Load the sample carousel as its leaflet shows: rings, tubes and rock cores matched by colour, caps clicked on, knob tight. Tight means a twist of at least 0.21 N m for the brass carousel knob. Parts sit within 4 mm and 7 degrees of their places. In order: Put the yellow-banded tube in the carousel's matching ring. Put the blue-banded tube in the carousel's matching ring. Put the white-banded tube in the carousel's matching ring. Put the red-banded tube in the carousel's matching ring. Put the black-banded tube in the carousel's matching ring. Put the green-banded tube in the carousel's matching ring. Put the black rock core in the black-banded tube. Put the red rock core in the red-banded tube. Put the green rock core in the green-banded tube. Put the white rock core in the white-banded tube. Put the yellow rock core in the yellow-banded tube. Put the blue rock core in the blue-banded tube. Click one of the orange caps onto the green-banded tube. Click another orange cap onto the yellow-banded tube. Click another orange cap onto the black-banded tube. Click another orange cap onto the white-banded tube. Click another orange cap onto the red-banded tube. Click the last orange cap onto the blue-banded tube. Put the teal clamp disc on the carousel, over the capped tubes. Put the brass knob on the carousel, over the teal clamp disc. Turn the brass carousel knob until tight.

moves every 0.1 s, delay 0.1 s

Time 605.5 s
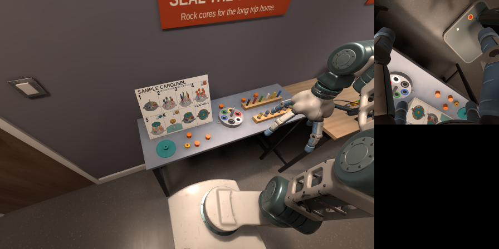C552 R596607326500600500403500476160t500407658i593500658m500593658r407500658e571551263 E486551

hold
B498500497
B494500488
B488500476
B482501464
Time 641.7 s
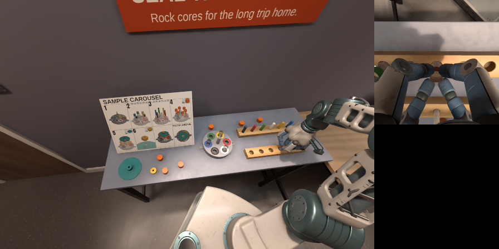C556 R624663325500600500421500562016t500482657i517500657m500517658r482500657e599555272 E531555

R496476501
R489471502
R476473504
R462479505
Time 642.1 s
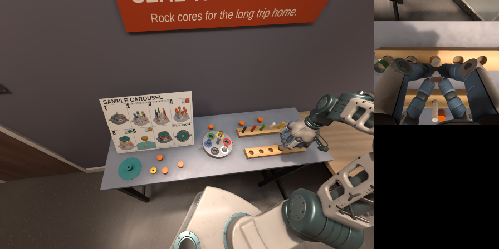C556 R622654325500600500421500562016t500482657i517500657m500517658r482500657e596553268 E531555

R453486507
R449492507
R448496508
R448499507
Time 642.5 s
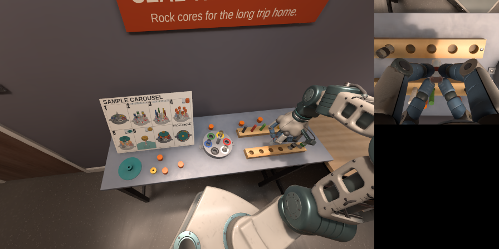C556 R604647328501600500421500562016t500482657i517500657m500517658r482500657e588550264 E531555

R448501507
R448503508
R448505508
R448507508
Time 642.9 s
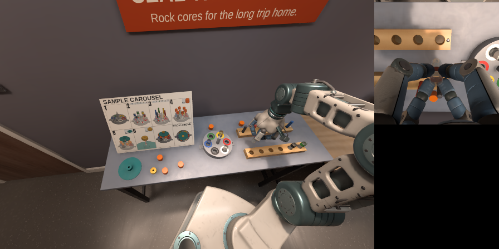C556 R581648331501600500421501562016t500482657i517500657m500517658r482500657e582550267 E531555

R451509507
R455510506
R464511505
R475511504
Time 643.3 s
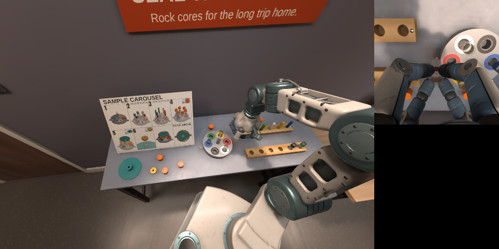C556 R561651334501600500421501562016t500482657i517500657m500517658r482500657e575550273 E531555

R486509502
hold
hold
hold
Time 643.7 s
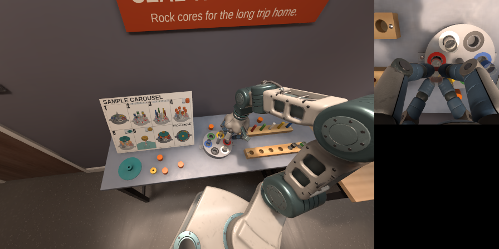C556 R553655335501600500421501562016t500482657i517500657m500517658r482500657e571551277 E531555

hold
R500502501
R500505501
R500509501
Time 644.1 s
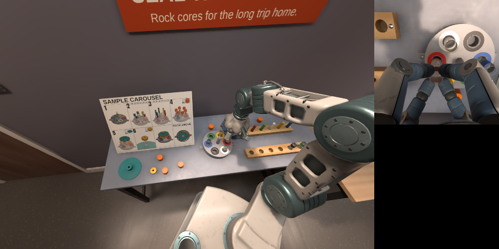C556 R553655335500600500421500562016t500482657i517500657m500517658r482500657e571551277 E531555

R500513500
R500513500
R500512500
R500509500
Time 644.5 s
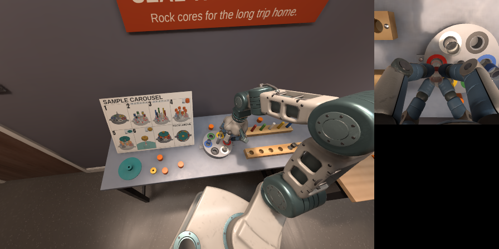C556 R553660335500600500421500562016t500482657i517500657m500517658r482500657e570551280 E531555

R500506500
R500503500
hold
hold
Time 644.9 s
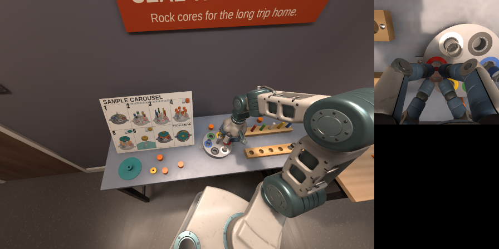C556 R553663335500600500421500562016t500482657i517500657m500517658r482500657e570552282 E531555

hold
R500500500t500504498i492500496m500492496r507500496
R500501500t500501500i501500500m500499500r501500500
Rt500498500i502500500m500502500r498500500
R500499500t500496500i504500500m500504500r496500500
R502492500t500493500i507500500m500508500r493500500
R505484499t500494500m500507500
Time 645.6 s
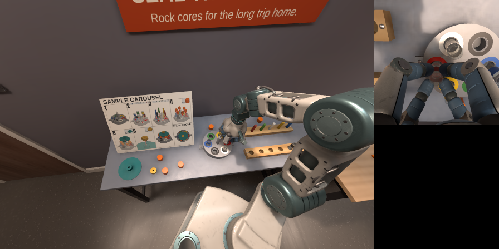C556 R553663335500600500421500562021t500480657i520500658m500519658r480500657e570552282 E531555

R518478498t500497500i504500500r496500500
R532478497m500501499r499500500
R543480495
R548483494
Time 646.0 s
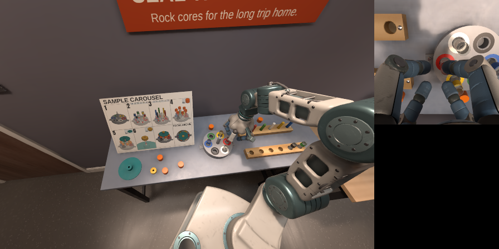C556 R560655335500600500421500561032t500474657i525500658m500526658r474500657e574551275 E531555

R550486495
R551489495e519500487
R552492495
R552493494
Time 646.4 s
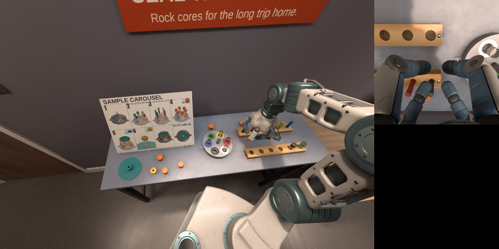C556 R581649332500600500421500561032t500475657i525500658m500525657r475500657e582550268 E531555

R552495495
R552497495
R552500494
R552502494
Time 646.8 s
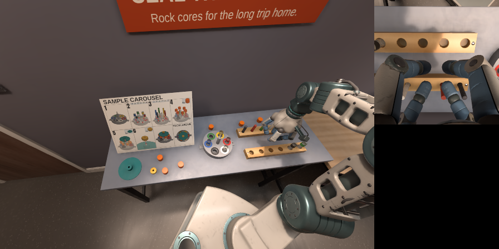C556 R604646330500600500421500561032t500475657i525500658m500525657r475500657e589551266 E531555

R551505495
R550510495
R546518495
R539525496
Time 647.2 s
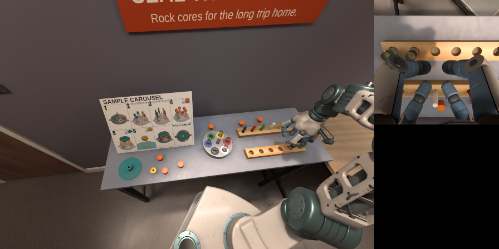C556 R625649328500600500421500561032t500475657i525500658m500525657r475500657e597553269 E531555

R525527497
R512525499
R503519500
R500514500
